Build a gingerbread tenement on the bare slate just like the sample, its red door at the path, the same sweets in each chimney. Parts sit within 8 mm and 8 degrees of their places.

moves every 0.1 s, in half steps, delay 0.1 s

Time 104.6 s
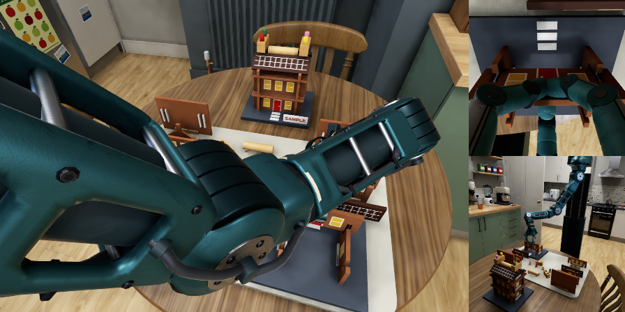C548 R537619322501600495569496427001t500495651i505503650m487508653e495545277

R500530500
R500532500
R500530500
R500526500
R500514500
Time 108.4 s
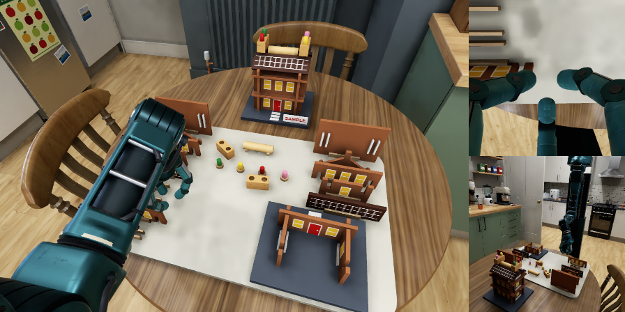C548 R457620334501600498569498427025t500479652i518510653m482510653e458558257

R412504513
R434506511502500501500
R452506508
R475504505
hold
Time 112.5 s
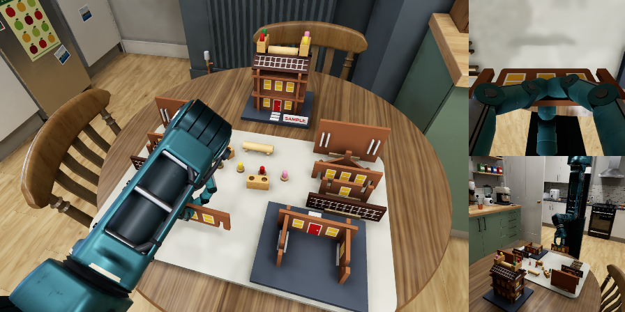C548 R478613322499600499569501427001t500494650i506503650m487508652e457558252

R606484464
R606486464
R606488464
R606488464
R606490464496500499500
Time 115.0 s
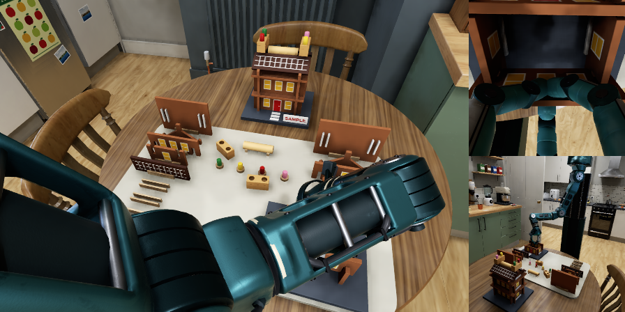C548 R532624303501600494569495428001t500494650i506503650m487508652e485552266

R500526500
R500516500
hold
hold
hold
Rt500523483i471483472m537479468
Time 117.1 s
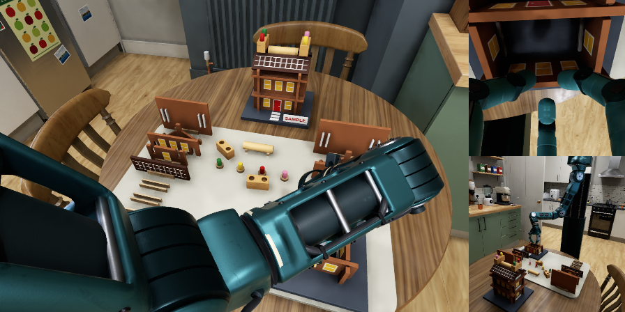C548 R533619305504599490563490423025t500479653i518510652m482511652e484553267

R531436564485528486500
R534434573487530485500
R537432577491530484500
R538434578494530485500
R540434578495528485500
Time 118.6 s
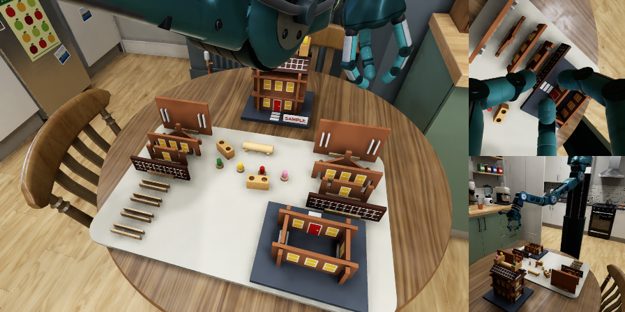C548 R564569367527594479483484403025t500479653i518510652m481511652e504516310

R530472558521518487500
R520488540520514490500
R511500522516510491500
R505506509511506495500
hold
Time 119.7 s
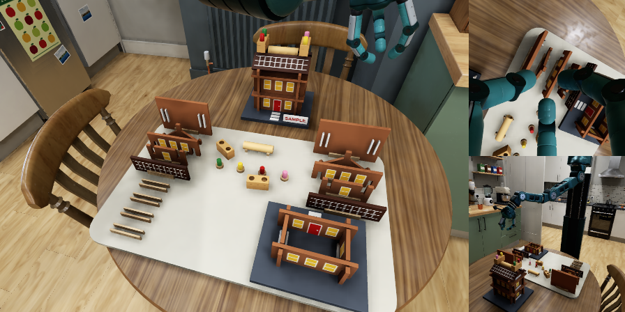C548 R569568376533594490471501404025t500479653i518510652m482511652e504514313

R500546500e500544500
R500558500e500546500
R500556500e500546500
R500546500e500546500
R500544500e500546500
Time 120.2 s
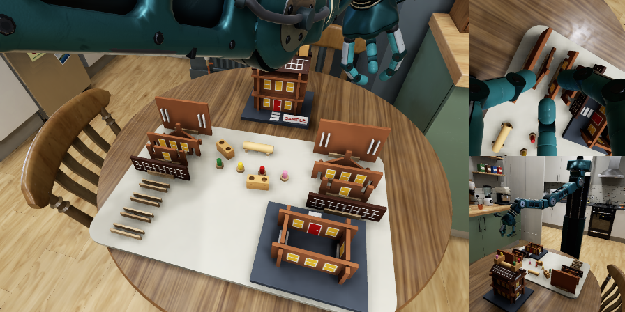C548 R569580376533594490471500404025t500479653i518510652m482511652e504524313

R499546498e500546500
R500546500e500544500
R500546500e500544500
R500544500e500544500
R500542500e500544500
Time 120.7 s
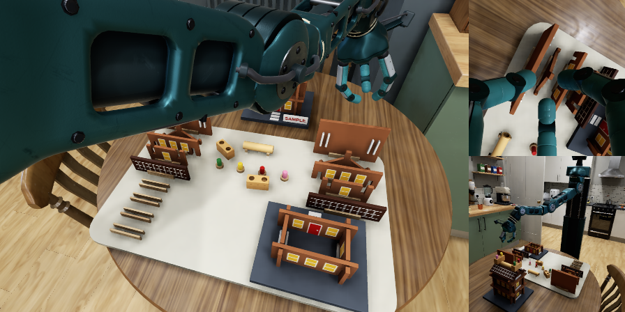C548 R569592376533594490471500404025t500479653i518510652m482511652e504535313

R500542500e500544500
R500542500e500544500
R500540500e500546500
R500532500e500546500
R500520500e500532500
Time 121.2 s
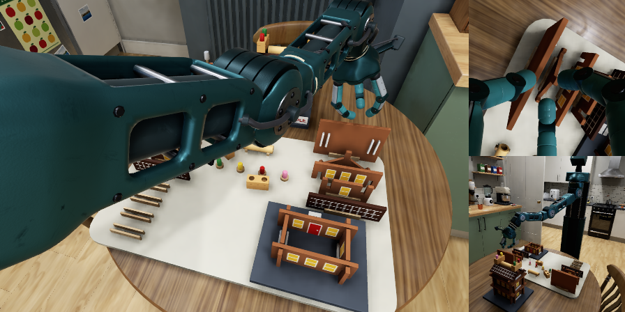C548 R569603376533594490471500404025t500479653i518510652m482511652e504547313

Re500512500
hold
hold
hold
hold
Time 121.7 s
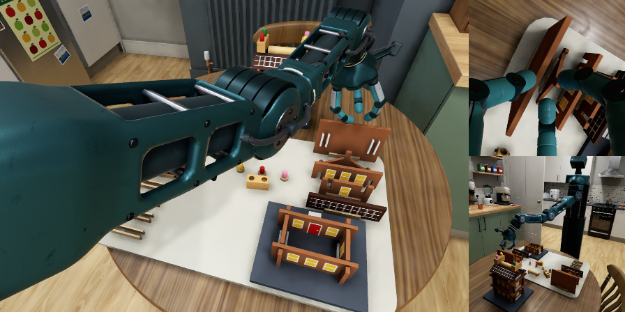C548 R569606376533594490471500404025t500479653i518510652m482511652e504551313

R498516501500498500500
R496532501
R498538501
R501534502t500503500i498499500m502499500
R501528502500500500500t500505500i496498500m504497500
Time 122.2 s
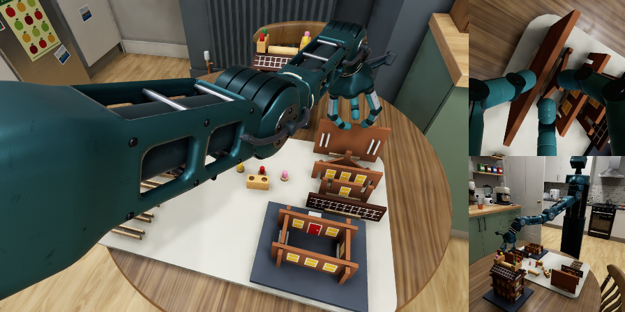C548 R569612376533594491472500404025t500479653i518510652m482511652e504551313

R500524500t500505500
R498514501t500505500i496497500m505497500
Rt500505500i496497500m505497500
Rt500505500i495497500m505497500
R499500498t500500499i495497500m501500500
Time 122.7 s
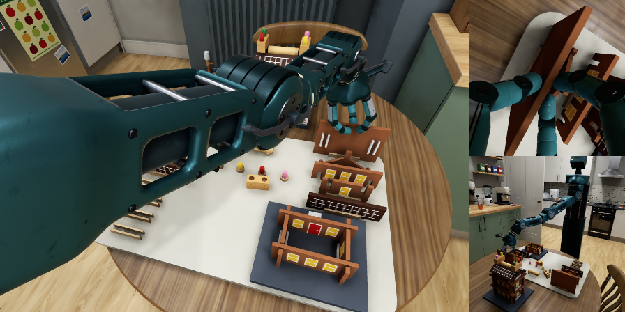C548 R569616377533594490472500404013t500486653i513508653m487507653e505548314

Ri494497499m500500499
Rt500500499i493496499
Ri493496499
Ri497498498m501499499
Rt500514493i483490488m516491491
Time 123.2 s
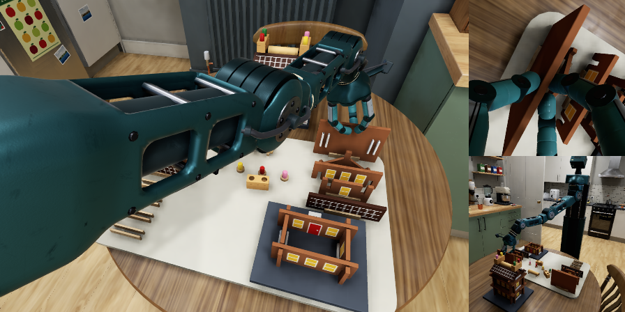C548 R569616376533594491472500404010t500483653i508505654m488507652e505549314

Rt500527484i470483473m530483477
Rt500534476i463478461m535480467
Ri465479463m531482471
Ri465480464m531482469
Ri466480465
Ri466480465
R502498501
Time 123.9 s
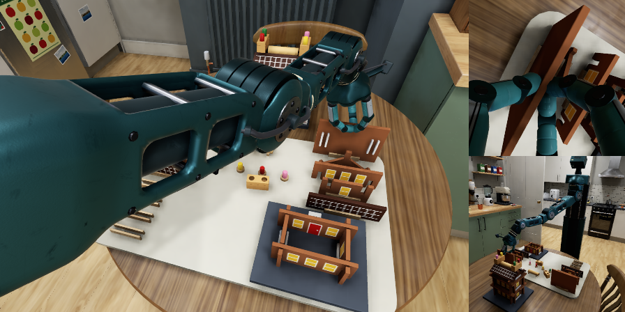C548 R569616376533594490472500404001t500485652i505503651m494503649e505549314

hold
hold
hold
R498488501
R498476501
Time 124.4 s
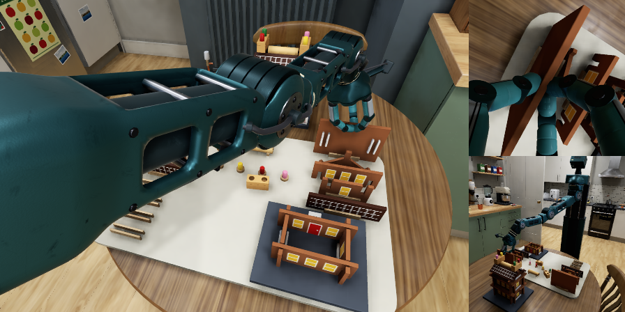C548 R569616376533594490472500404001t500485652i505503651m494503649e505548314

R498462499
R498452494
R494442487
R489436478
R483442463
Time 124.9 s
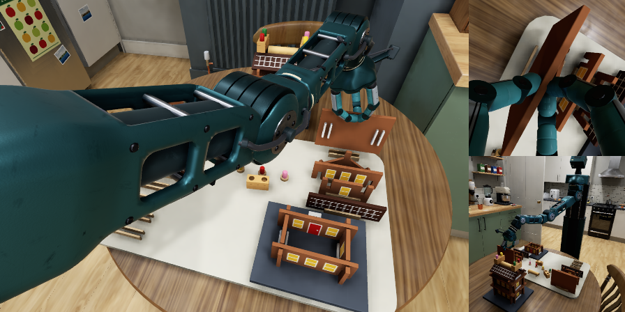C548 R569605376533594491472500404001t500485652i505503651m494503649e504553312

R478450452498498499500
R471464446494486487500
R469476445491476478500i466479466
R466486441488466468500i466479466
R467490439487460462500i467479466
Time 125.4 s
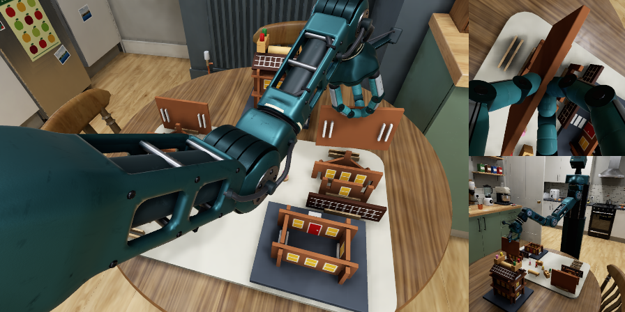C548 R563594364542591492481500402001t500485652i505503651m494503649e498568304

R466498433485456456500i467479466
R464502429484452455500i467479466
R464508427484450453500i467479466
R466510429485450450500i467479466
R467516431485450450500i467479466
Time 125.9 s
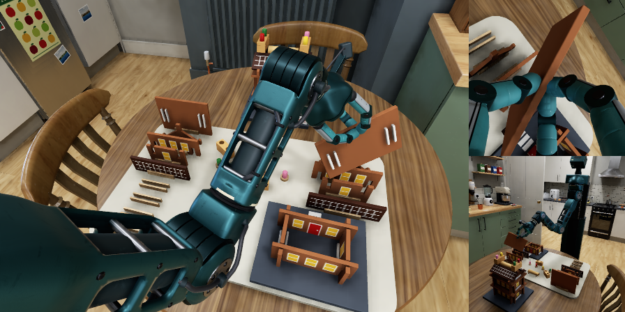C548 R555592347573568507519489403001t500485652i505503651m494503649e482588283

R468516434486452452500i467479466
R472516440486454454500t500534476i467479466
R475516443487456456500i467479466
R478518448486460460500i467479466
R479518452487462462500i467479466
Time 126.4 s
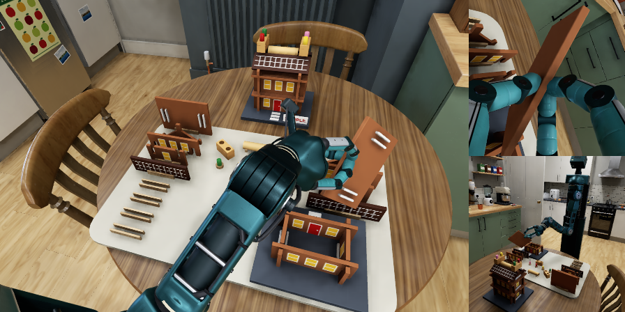C548 R547596331586536536548463420001t500485652i505503651m494503649e461597257

R481516456489464464500i467479466
R483516457490464465500i467479466
R484518459490464465500i467479466
R484520459489464464500i467479467
R483522457489464462500i467479467
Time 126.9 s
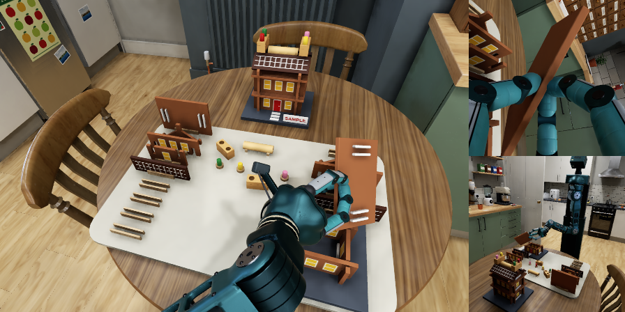C548 R542600319576512564556438445001t500485652i505503651m494503649e447597249

R483522457488462460500i467479467
R483524457488458460500i467479467
R483526455488456458500i468479467
R484530455486454454500i468479467
R484534455486452452500i468479467
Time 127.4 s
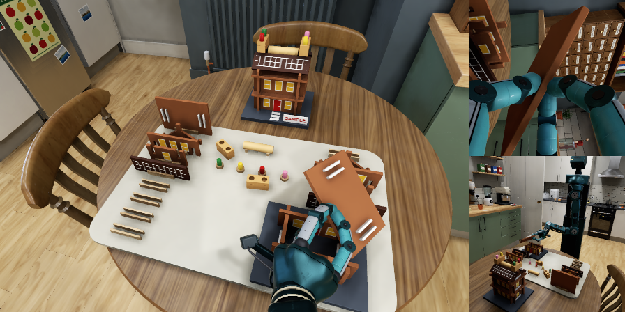C548 R536606307549496587544415471001t500485652i505503651m494503649e451597253

R486538458484450453500i468479467
R487540462484450453500i468479467
R491540469485454456500i468479467
R493536477489462462500i468479467
R496530487491470471500i468478467
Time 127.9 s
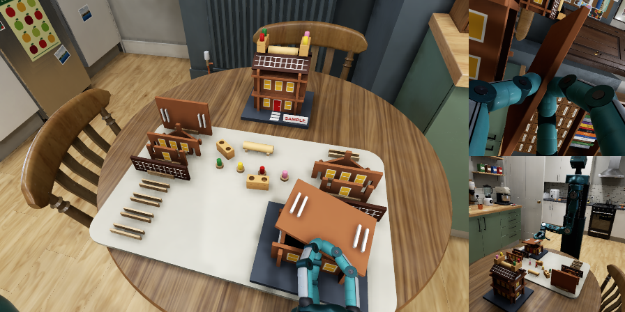C548 R532615299511495599515401494001t500485652i505503651m495503649e463597252

R498524494492478479500i468478467
R499514498495488489500i468478467
Ri468478467
Ri468478467
Ri468478467
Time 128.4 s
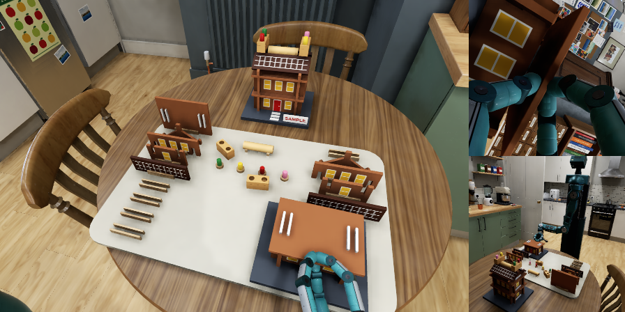C548 R531620297493500600500400500001t500485652i505503651m495503649e470596251

R500500500i468478468
R501508502503500497500i468478468
R501514502505498496500i468478468
R500516500t499534475i468478467
R502514499t499534475i468478467
R500510500i468478468
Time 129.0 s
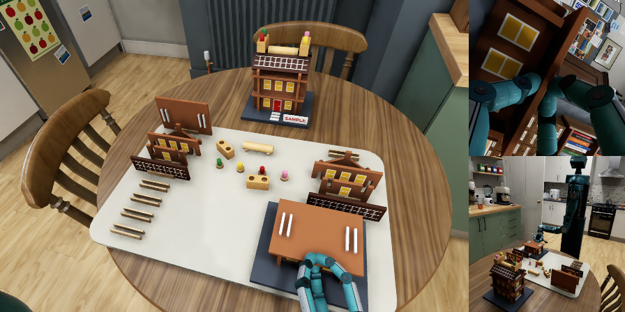C548 R531623297493498600498400498001t500485652i505503651m495503649e471596251

Rt499534476i468478468
Rt499534476i469478468
Rt499534476i469478468
Rt499534476i469478468
Rt499534476i469478468
Rt499534476i469478468
R500502500t499534475i469478468
Rt499534475i469478468
Rt499534475i469478468
Rt499534475i469478468
Rt499534475i469478468
Rt500519490i483487487m518490487
Rt500500501i499500500m501500500
Rt500499500i501500500m499500500
Rt500499499i501501499m499501499
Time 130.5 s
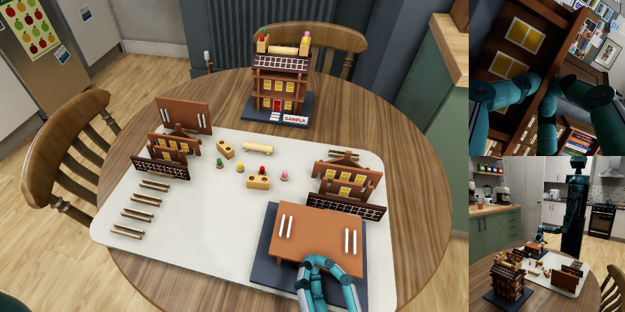C548 R531624297493498600498400498004t500484653i506504652m493504650e471596251

Rt500499499i501501499m499501499
Rt500498499i502501499m498501499
Rt500494500i510506500m492505502
Rt500493500i513507500m489506503
Rt500496501i513508501m488507504
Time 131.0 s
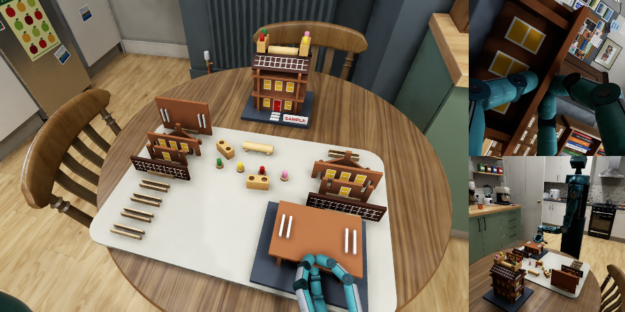C548 R531624297493498600498400498012t500480652i510506651m490506649e471596251

Rt500501500i505503501m495503502
R500500494t500503500i500500501
R501500481t500503500
R502500470
R502500466
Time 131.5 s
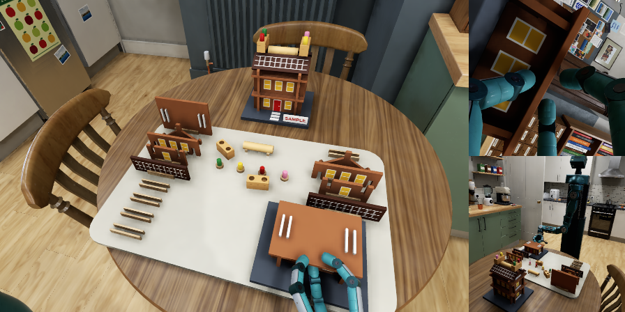C548 R531624295493498600498400498027t500479652i519511652m481511652e471596250

R503500460i499499500m501500500
R503498453
R509490452499504504500
R520480454497508511500
R540470467493514519500
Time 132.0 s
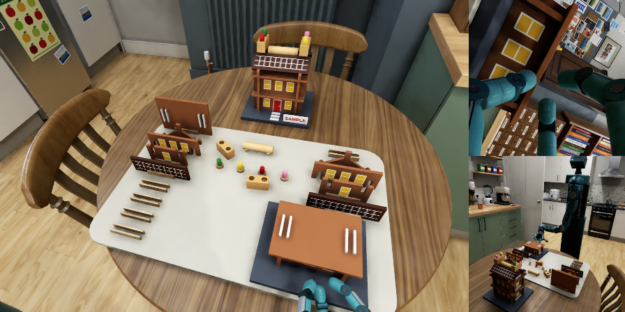C548 R532624284494498600500400498025t500479652i518510652m482511652e474596247

R561466488490520528500
R577470515487526539500
R590474536483532549500
R594482551480536552500
R593490560479538554500
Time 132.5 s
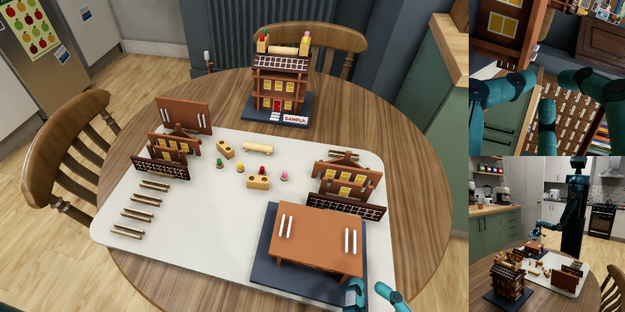C548 R549616283513509599529404505025t500479652i518510652m482511652e483593246

R586496566478542552500
R580500572476544553500
R570502575475546551500
R561504578473548550500
R547504580472550546500
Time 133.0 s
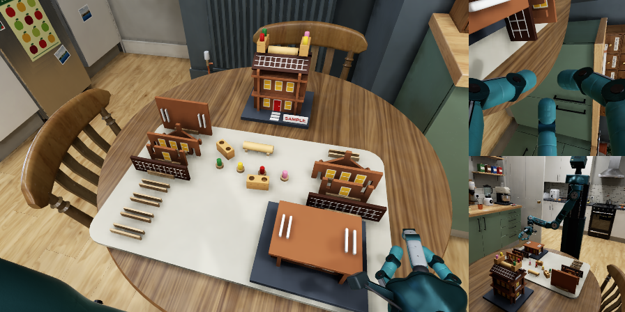C548 R572616301536541584571430504025t500479652i518510652m482511652e498587253

R534504580471550544500
R521504579473552541500
R508502577472554540500
R492502578472556538500
R479500577473558535500
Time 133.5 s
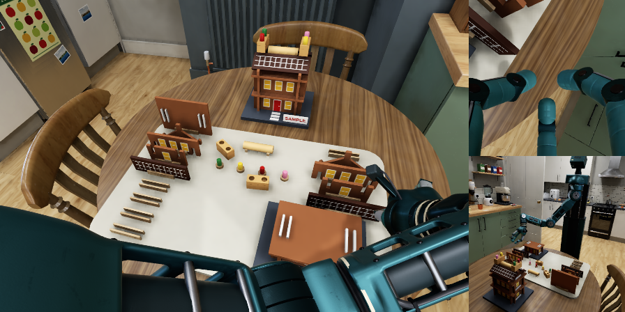C548 R580618322544577546590463477025t500479652i518510652m482511652e509577273

R464500577472558533500
R451498575474560531500
R441500570477558528500
R438504560480552525500
R447510547485540519500
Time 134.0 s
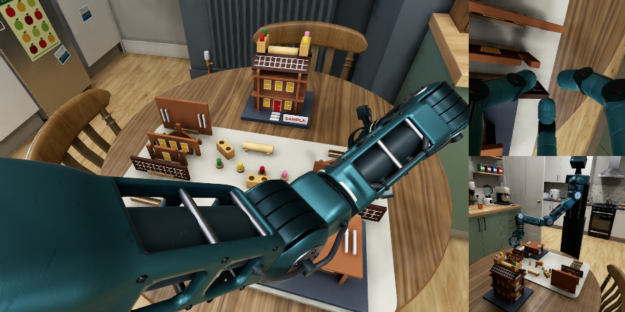C548 R568619341533594505576476439025t500479652i518510652m482511652e509569291

R461518530489528512500
R475518516493516506500
hold
hold
hold
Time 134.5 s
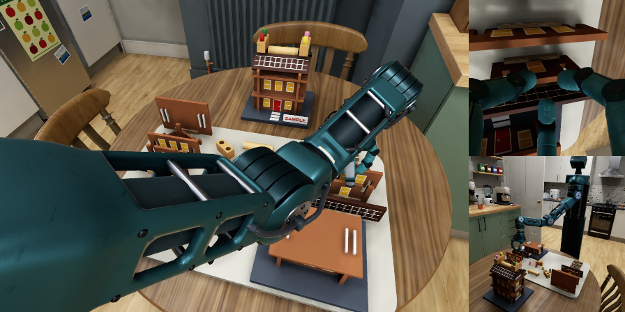C548 R560622346525596492566477428025t500479652i518510652m482511652e507567295

hold
R500514500
R499528498502500501500
R499534498
R500532500t500503500i498499500m502499500
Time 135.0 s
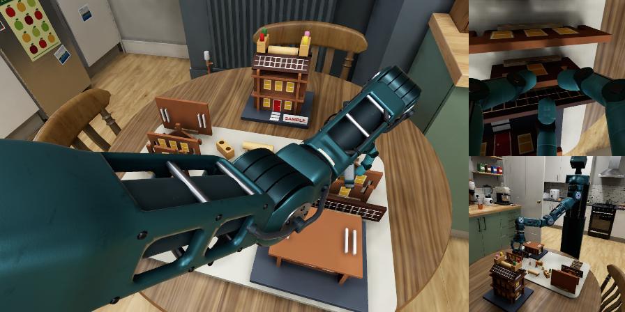C548 R560626346525597493566478428025t500479652i518510652m482511652e507568295

R500528500t500505500i496498500m504498500
R498524501t500505500
R500514500t500505500i496498500m504498500
Rt500505500i496498500m504498500
Rt500505500i496498500m504498500
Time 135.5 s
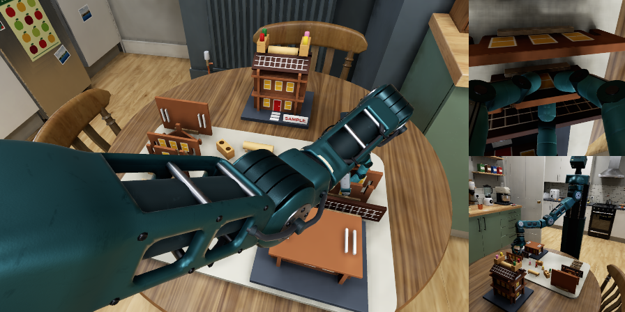C548 R560632346525597493566478428016t500485652i514508652m485508652e507568295

Rt500501500i496497500m501500500
Rt500499500i495497500
Ri495497499m500500499
Ri494497499
Rt500501499m502499499
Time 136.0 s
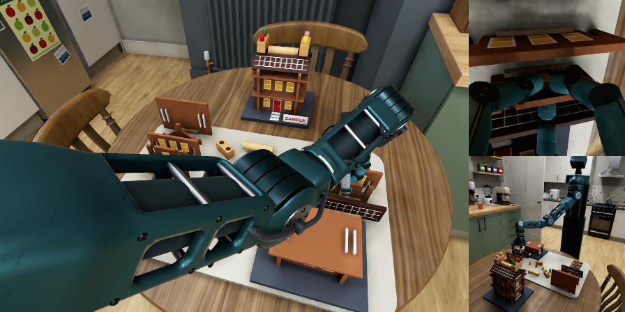C548 R560632346525597494566478428011t500486653i510506653m485508653e507568295

Rt500514493i484491489m518490490
Rt500525484i471483474m532482476
Rt500530478i463479461m540477463
Rt500527480i465480463
R500498500m539478464
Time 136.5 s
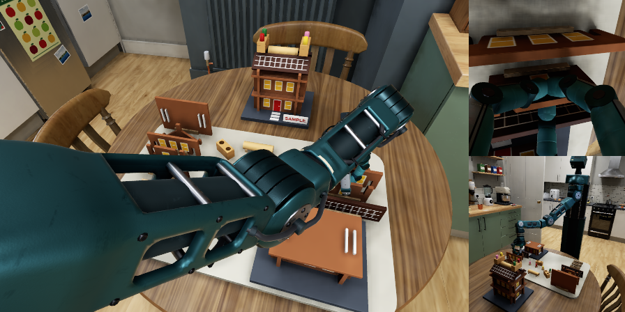C548 R560632346525597494566478428002t500494649i505503651m487508652e507568295

R500486500t500525481
R500474500
R498458501500508500500
R498448499501518498500m539478465
R496434493503534495500
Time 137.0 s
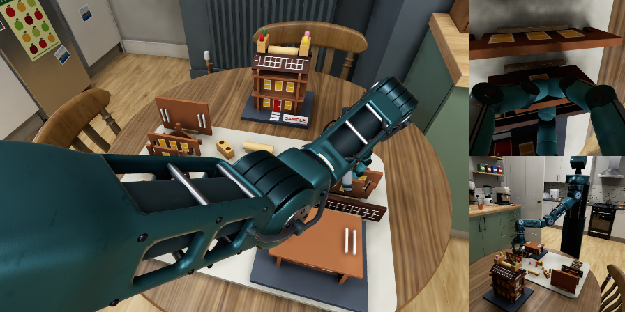C548 R560627346525597493565478427001t500494649i505503651m487508652e507568295

R495424485504550493500
R490426472506562492500
R485440456505568490500
R481458443503570491500
R479472435503570491500
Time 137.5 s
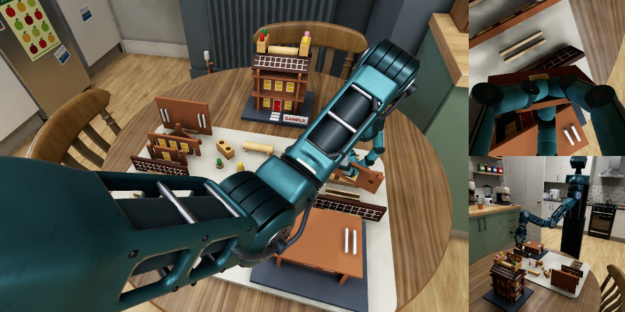C548 R558608338526595485518479404001t500494649i505503651m487508652e500577290

R478484432505570490500
R477490428505570490500
R476494426503570491500
R477498423503568491500
R478502427503562491500
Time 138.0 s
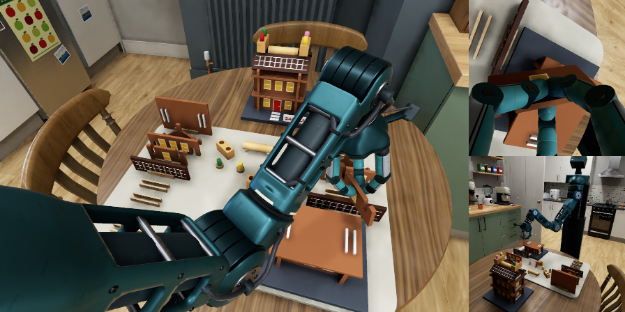C548 R553604322522594475462485409001t500494649i505503651m487508652e492584284

R481506437502554493500
R484510455501540496500
R491510471501528496500
R496508487499514498500
hold
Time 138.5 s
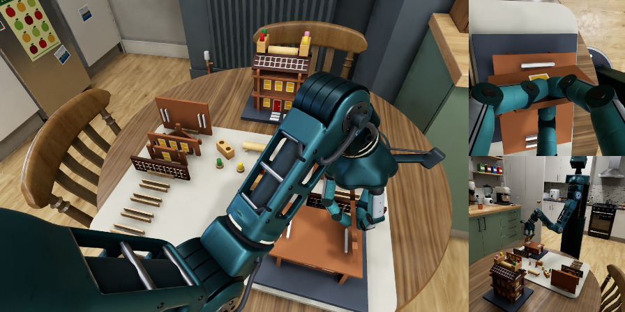C548 R548606307515594471426491434001t500494649i505503651m487508652e485589277

hold
hold
R501504502496502501500
R501510502492504502500
R499512502
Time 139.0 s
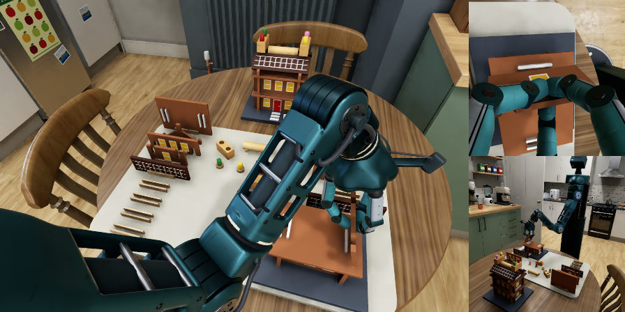C548 R548607307515594469425490435001t500494649i505503651m487508652e486589278

R499512502
R496514501
R496512501501500502500
R506510498504500513500
R515506495509500529500
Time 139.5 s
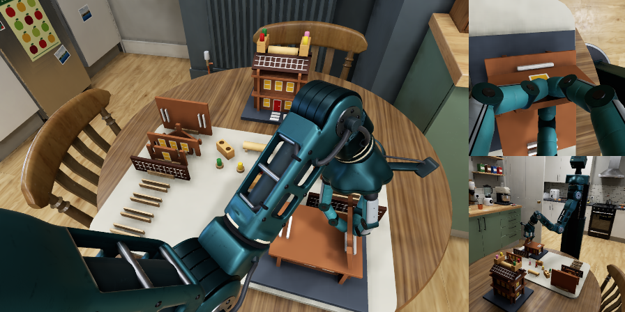C548 R547610307512593467425487436001t500494649i505503651m487508652e486589278

R523506493511500536500
R521508494510500535500
R513506496509500522500
hold
hold
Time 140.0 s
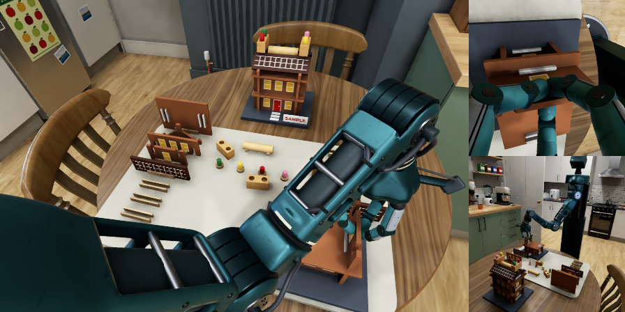C548 R551612306488596474430473434001t500494649i505503651m487508652e496584278

hold
Rt500524482i466480465
Rt500517488i474485476m531482476
Rt500500498i494496493m513493492
Rt500488503i509505501m498501500
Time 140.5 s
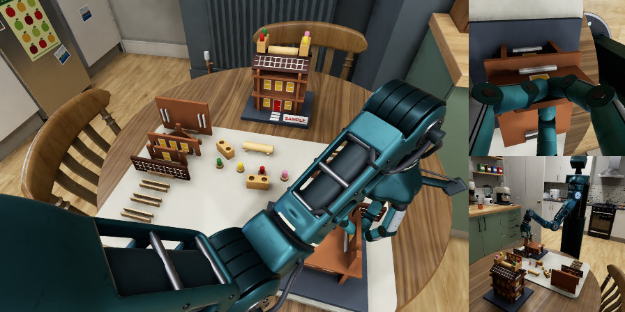C548 R551612306488596474430473434001t500494649i505503651m487508652e497584278

Rt500487504i512507502m496502501
Rt500486505i513507503m496502501
Rt500494502
Rt500499500i502501500m499501500
R500496500t500500499i500500499m499501500
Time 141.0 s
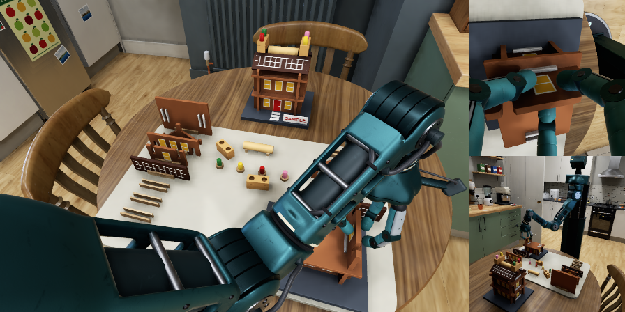C548 R551612306488596474430474434024t500479653i518510653m483510653e496584278

R500486500i499500500
R500474500
R500466500
R501462502498498501500
R497460511499490502500
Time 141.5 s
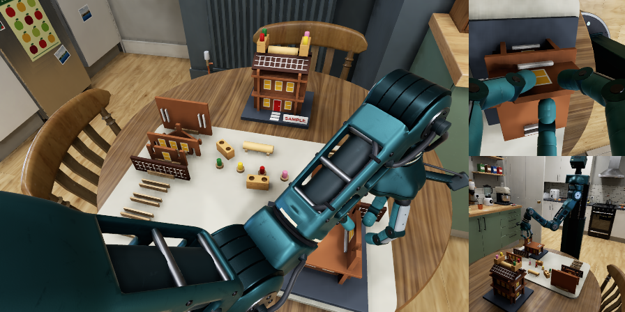C548 R551607306488596474430474434025t500479652i518510653m482510653e499582280

R490462524497478505500
R483472541498462507500
R474484554497450509500
R464494567497438509500
R456500576498432509500
